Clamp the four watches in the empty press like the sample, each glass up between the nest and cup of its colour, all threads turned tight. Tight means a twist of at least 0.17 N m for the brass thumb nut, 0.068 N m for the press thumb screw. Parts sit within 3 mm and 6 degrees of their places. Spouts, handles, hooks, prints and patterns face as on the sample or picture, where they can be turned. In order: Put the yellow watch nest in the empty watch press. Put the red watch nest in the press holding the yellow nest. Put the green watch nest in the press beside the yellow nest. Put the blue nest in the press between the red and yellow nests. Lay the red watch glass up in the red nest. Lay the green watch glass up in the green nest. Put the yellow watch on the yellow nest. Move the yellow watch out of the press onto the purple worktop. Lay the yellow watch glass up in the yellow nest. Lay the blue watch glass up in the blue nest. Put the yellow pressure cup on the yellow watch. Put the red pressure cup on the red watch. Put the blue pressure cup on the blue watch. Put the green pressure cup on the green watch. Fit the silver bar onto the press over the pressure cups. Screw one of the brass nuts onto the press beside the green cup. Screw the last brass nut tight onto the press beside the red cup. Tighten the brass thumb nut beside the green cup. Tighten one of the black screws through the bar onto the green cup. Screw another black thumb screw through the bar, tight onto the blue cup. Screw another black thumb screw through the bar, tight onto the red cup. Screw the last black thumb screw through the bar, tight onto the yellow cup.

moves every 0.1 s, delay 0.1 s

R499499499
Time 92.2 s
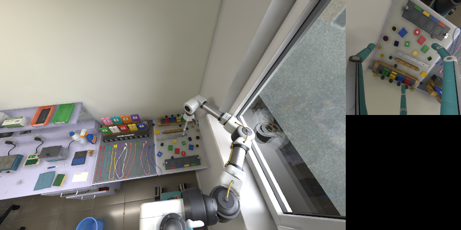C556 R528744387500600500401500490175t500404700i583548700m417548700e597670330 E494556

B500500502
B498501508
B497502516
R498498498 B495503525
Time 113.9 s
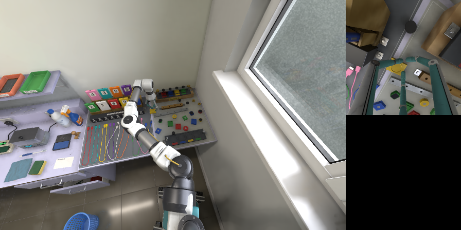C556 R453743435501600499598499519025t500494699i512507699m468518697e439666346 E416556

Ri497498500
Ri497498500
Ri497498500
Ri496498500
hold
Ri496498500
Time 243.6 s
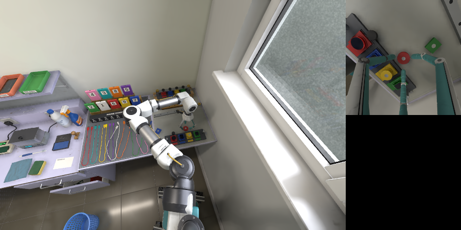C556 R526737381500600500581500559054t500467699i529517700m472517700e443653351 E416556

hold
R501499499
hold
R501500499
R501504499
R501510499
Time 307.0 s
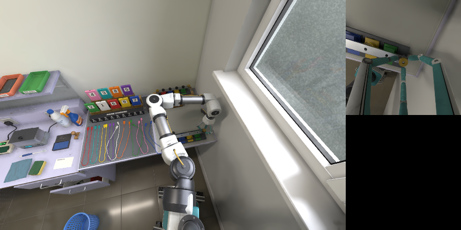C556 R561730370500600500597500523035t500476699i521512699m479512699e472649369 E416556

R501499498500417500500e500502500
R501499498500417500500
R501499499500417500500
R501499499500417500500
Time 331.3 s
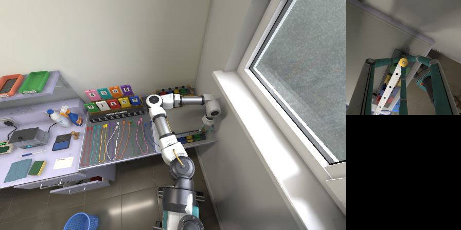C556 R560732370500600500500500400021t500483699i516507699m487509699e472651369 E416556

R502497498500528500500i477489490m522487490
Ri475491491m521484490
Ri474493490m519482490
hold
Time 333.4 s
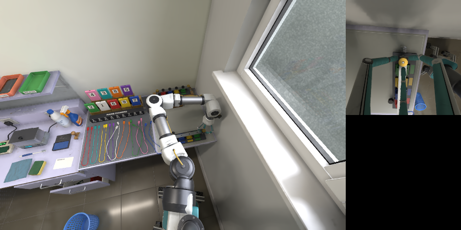C556 R561731370500600500476500403036t500476699i521512699m479512700e472651369 E416556

R499485509501492500500m499500500
R498485520501483500500
R495488540501473499500
R493493559502466498500
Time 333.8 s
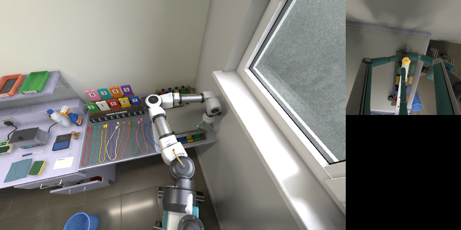C556 R560727375500600500489500401038t500475699i522513699m478512700e471650369 E416556

R490496574502462498500
R489498582503460498500
R489499586502459497500
R489499587503459497500
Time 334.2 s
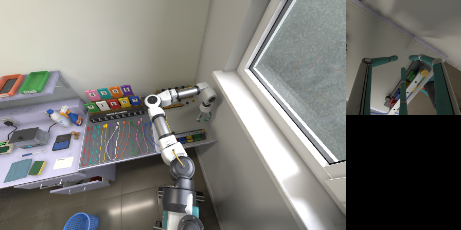C556 R557726400502600502531502405038t500475699i522513699m478512700e471650369 E416556

R488499587503459497500
R488498587503459497500
R488498587502459496500
R488499586502459496500
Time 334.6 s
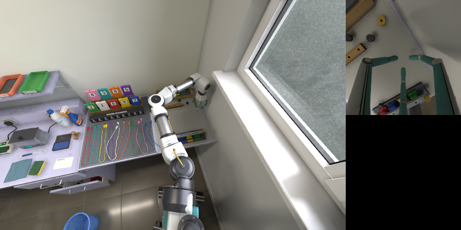C556 R553726428504600505569501428038t500475699i522513699m478512700e477652371 E416556

R489502582502459496500
R490508574502460496500
R493518556502466496500
R495527538502474497500
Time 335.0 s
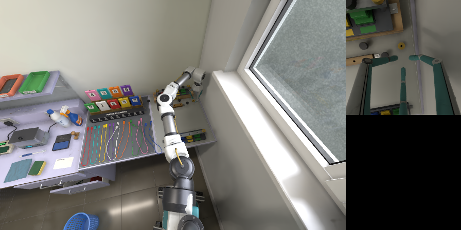C556 R549729452506600507593497463038t500475699i522513699m478512700e490654374 E416556

R498527520
R499522508502492500500
hold
R501505499
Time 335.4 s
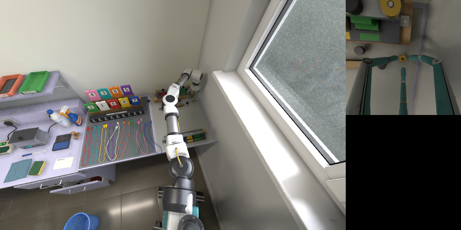C556 R548737457506599509597497476038t500475699i522513699m478512700e494657375 E416556

R501501498
hold
hold
hold
R500504497
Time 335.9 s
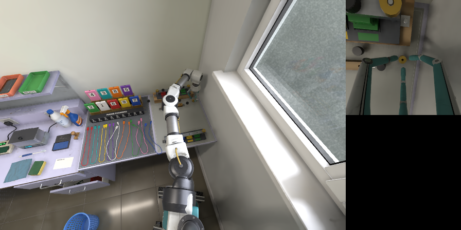C556 R549737457505599510597497477038t500475699i522513699m478512700e494657375 E416556

R500510497
R500515497
R500517497
R501514497
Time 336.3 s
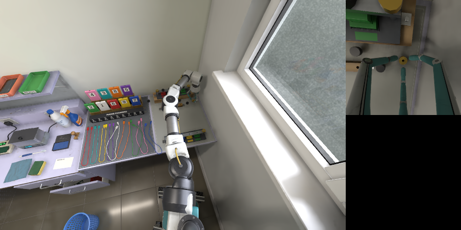C556 R548742457505599510597497477038t500475699i522513699m478512700e495658375 E416556

R501510497499500499500
R501506497
hold
R500500497
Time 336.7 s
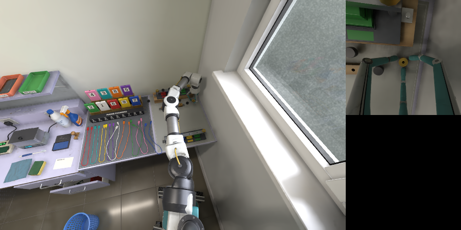C556 R549744457506599509597496477037t500475699i522513699m478512699e495659375 E416556

Rt500502500i498499500m502499500
Rt500505500i496498500m504498500
hold
Rt500505500i496498500m504498500
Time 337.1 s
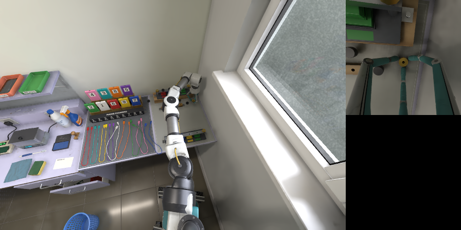C556 R549745457506599509597496477030t500479699i519511699m481511699e495659375 E416556

Rt500505500i496498500m504498500
Rt500505500
Rt500499500i496498500m503498500
Rt500503499i496497499m504497499
Rt500508498i491494497m509494497
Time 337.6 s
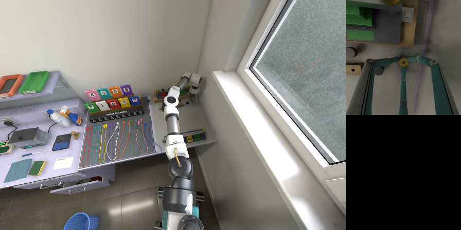C556 R549745457506599509597496477024t500482700i516509700m484509699e495659375 E416556

Rt500510497i491494496m510495496
Rt500508497
Rm509494497
Ri490494497
hold
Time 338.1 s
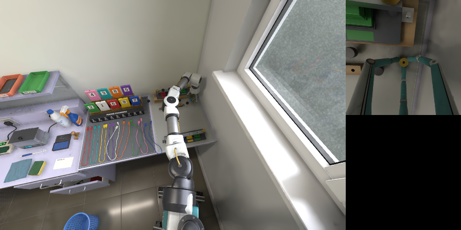C556 R548745457506599509597496477023t500483699i516509699m485510699e495660375 E416556

hold
hold
hold
R500498496
hold
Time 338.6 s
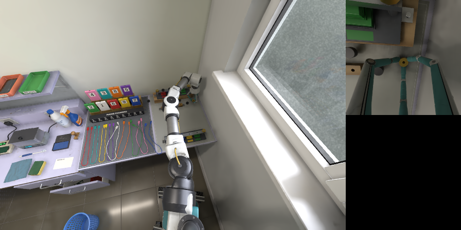C556 R549745457506599509597496477023t500483699i516509699m484509699e495659375 E416556

hold
hold
R498492494500494500500
R495484488499486499500
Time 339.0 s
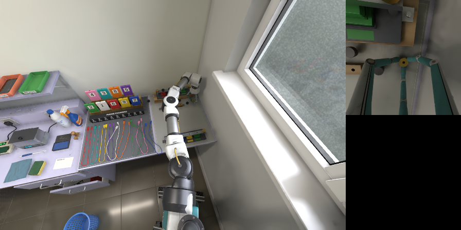C556 R548745457506599509597496477023t500483699i515510699m484509699e494659375 E416556

R487469475497469498500e472487495
R478455461495454497500e455480490
R469447446494442497500
R463447437493436497500
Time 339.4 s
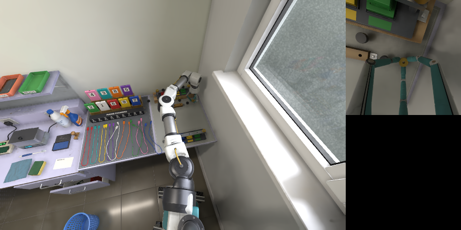C556 R544735449506600508599493510023t500483699i515510699m484509699e481653372 E416556

R460460431493433498500
R459476429492431498500e440487471
R458489427492431499500
R458495427492431499500t500507498i491493496
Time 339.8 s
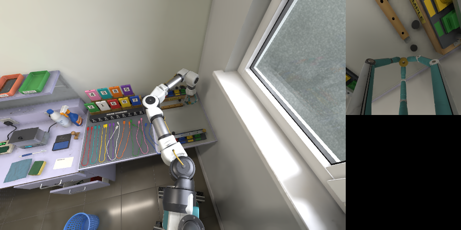C556 R532724429504600505568493573023t500483699i515510699m484509699e460648362 E416556

R458498427492431500500
R458499427493430501500e452491461
R458500427493430501500e454490458
R458500427493430502500
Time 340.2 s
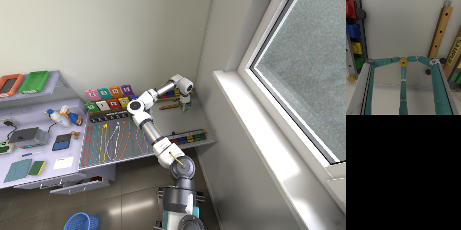C556 R519723406502600501500499600023t500483699i515509699m484509699e444644350 E416556

R458499427493431503500
R458499427493431503500
R459499427494431504500
R459499427495431505500
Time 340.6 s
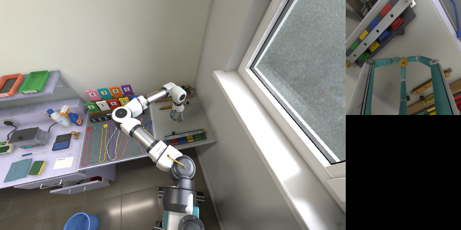C556 R506723384501600496433504574023t500483699i515509699m484509699e430640333 E416556

R460499429495431506500
R462499433495432507500
R469500445496438506500e482483449
R477502458497447506500
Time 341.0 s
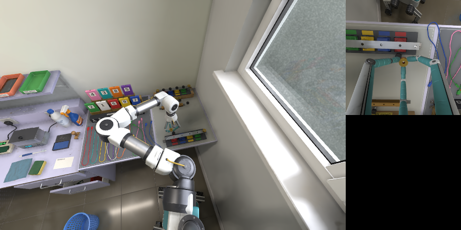C556 R493723362500600492400500509023t500483699i515509699m484509699e422635314 E416556

R486504474498464504500
R493505486
R498504494499491501500
hold
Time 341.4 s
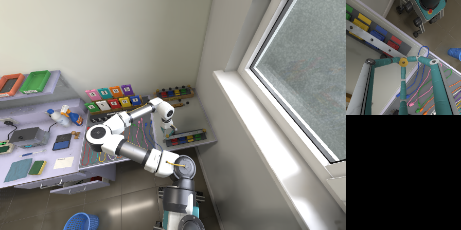C556 R488725354499599489404496471023t500483699i515509699m484509699e420633308 E416556

hold
hold
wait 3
R501499500
R501499501
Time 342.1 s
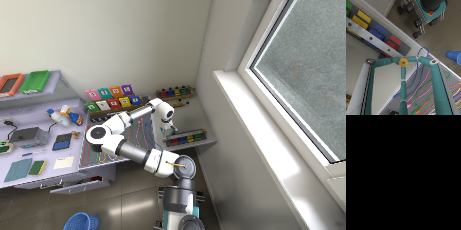C556 R488725354499599489405496469023t500483699i515509699m484509699e420633308 E416556

hold
hold
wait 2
R502502499
R503505499
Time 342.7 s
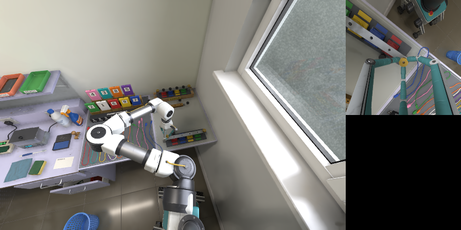C556 R488725354499599489405496469023t500483699i515509699m484509699e420633309 E416556

R503506499
R502505499
hold
R501502498
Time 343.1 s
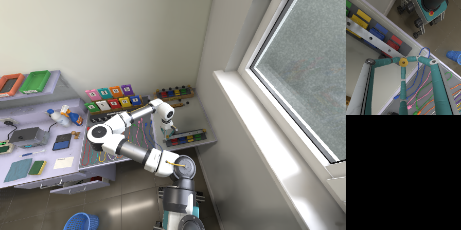C556 R489727354499599489405496469023t500483699i515509699m484509699e420634310 E416556

hold
hold
R500500499
hold
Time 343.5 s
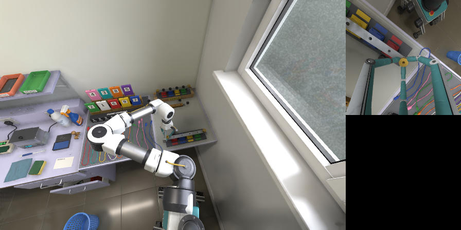C556 R489728354499599489405496469022t500483699i515509699m484509699e420634310 E416556

hold
R501498499i492493497
R501497499
hold
R501497498
R501499498
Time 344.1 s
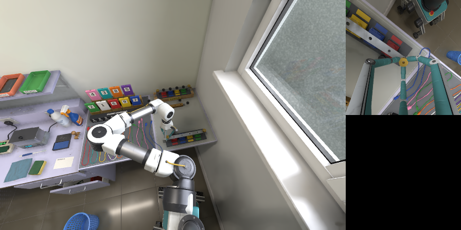C556 R489728354499599489405496469023t500483699i516509699m484509699e420634310 E416556

R501500498
R501501498
R501501499
hold
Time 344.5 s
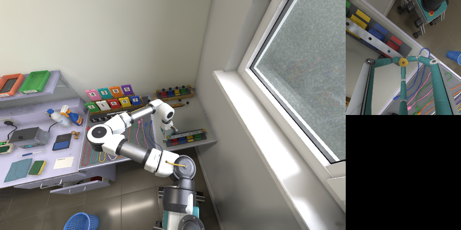C556 R489728354499599489405496469023t500483699i516509699m484509699e420634309 E416556

Rt500507498i491494497m509493496
hold
hold
R501498499
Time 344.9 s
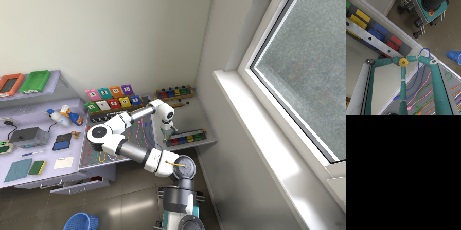C556 R489728354499599489405496469022t500483699i516509699m485509698e420634310 E416556

R501497499
hold
R502497500
R502498500
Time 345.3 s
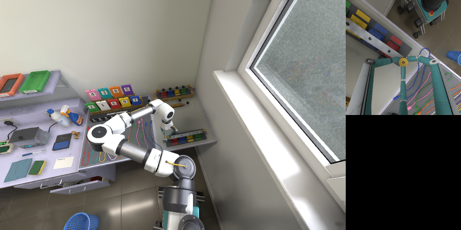C556 R489728354499599489405496469022t500483699i516508699m485508698e420634310 E416556

R502500500
R501501499
R501501499
hold
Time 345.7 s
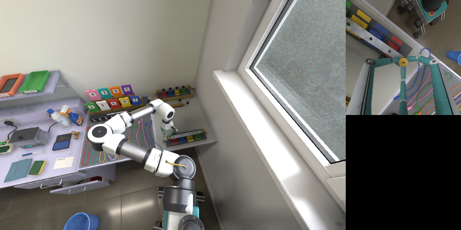C556 R489728354499599489405496469022t500483699i516508699m485508698e420634310 E416556

R501500499
hold
Rm508494497
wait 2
R501498499
R501497499
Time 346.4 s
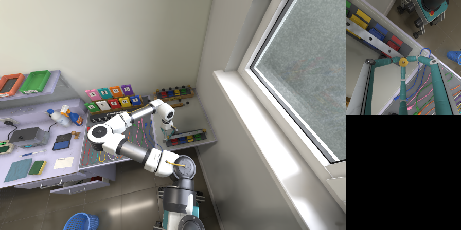C556 R489728354499599489405496469022t500483699i516508699m485508698e420634310 E416556

R500497499
R498497498
R498499498
R499500498
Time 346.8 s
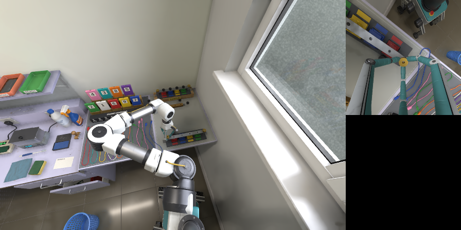C556 R489728354499599489405496469023t500483699i516508699m484508698e420634309 E416556

R501501499
R501501499
hold
hold
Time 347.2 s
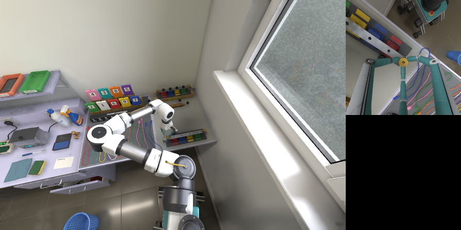C556 R489728354499599489405496469022t500483699i516509699m485508698e420634309 E416556

R501498499
R501497499
R502497500
R503497501
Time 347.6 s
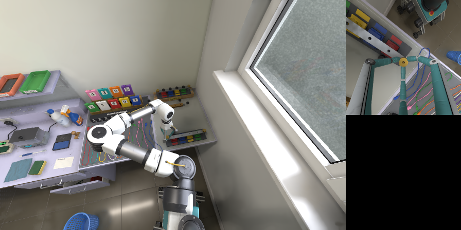C556 R489728354499599489405496469023t500483699i516508699m484508698e420634309 E416556

R503499501
R502500500
R501501499
R501501499
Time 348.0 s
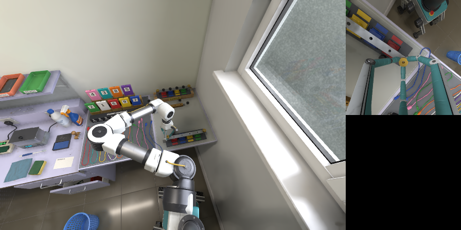C556 R489728355499599489405496469023t500483699i516508699m484508698e420634310 E416556

hold
hold
R501498499
R501497499m508495498
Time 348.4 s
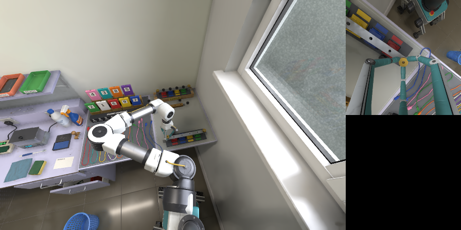C556 R489728355499599489405496469022t500483699i516508699m485508698e420634310 E416556

R500497499
R499497498
R498498498
R499500498
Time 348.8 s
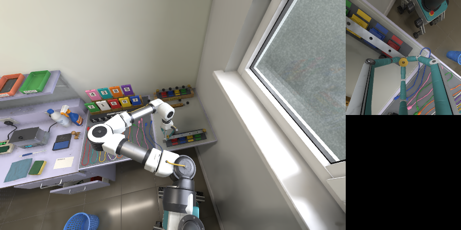C556 R489728354499599489405496469023t500483699i516509699m484509699e420634310 E416556

R500501499
hold
R501501499
R501500499
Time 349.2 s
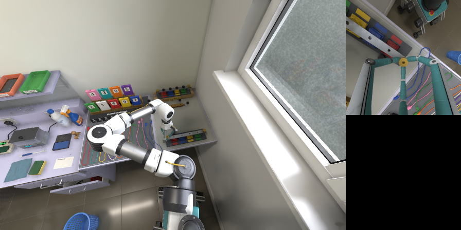C556 R489728354499599489405496469023t500483699i516509699m484509699e420634310 E416556

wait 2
R501499499
R501500499
hold
R501500499
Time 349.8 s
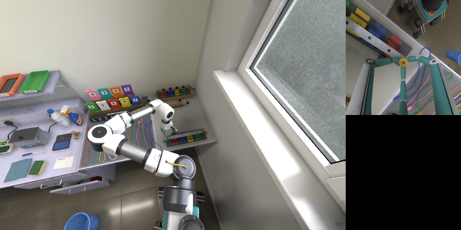C556 R489729354499599489405496469023t500483699i516509699m484509699e420635310 E416556

hold
hold
R501500499t500509498i488492496m511493496
Rt500510497m512492495
R501501498
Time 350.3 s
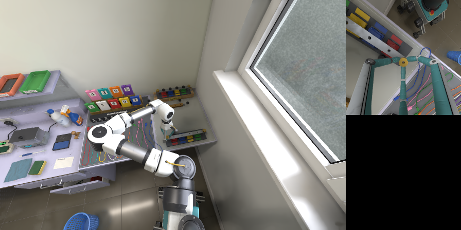C556 R489729354499599489405496469022t500483699i515508699m484509699e420635310 E416556

hold
R502500498m512493496
Rt500508498i491494497m509494497
Rt500503499i497498499m503498499
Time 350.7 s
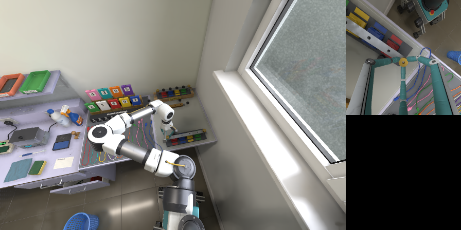C556 R489729354499599489405496469022t500483699i515509699m484509698e420635310 E416556

Rt500499500i501500500m500500499
R501499499t500498500i502500500m499500500
Rt500498500i502500500m499500500
Rt500497500i502500500m499501500
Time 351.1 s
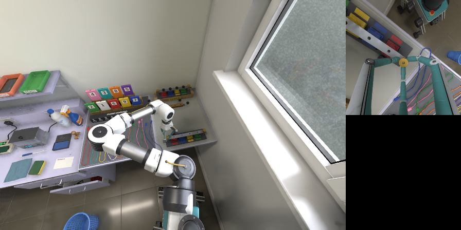C556 R489730354499599489405496469026t500481699i517510699m482510699e420635310 E416556

R501499499t500497500i503501500m498501500
hold
Rt500498500i502501500
Rt500498500i501501500m499501500
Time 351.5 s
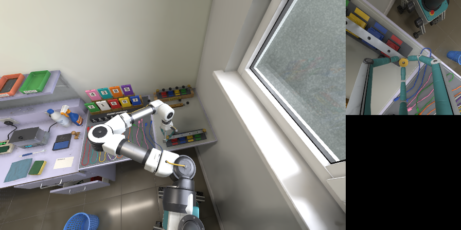C556 R489730354499599489405496469033t500477699i520511699m480511699e420635310 E416556

R501499499501500500500i501501500
R501499498503500500500
R501498497505500500500
R500498497506500500500
R500498497507500500500
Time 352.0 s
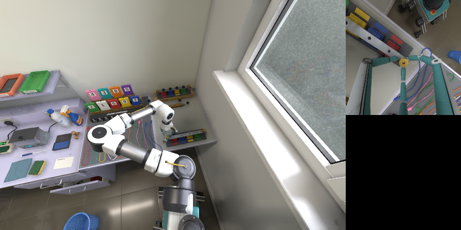C556 R489730354499600492405497469035t500476699i521512699m479512699e419635308 E416556

R500499498506500500500
R501499498505500499500
R501499498504500499500t500499500
hold
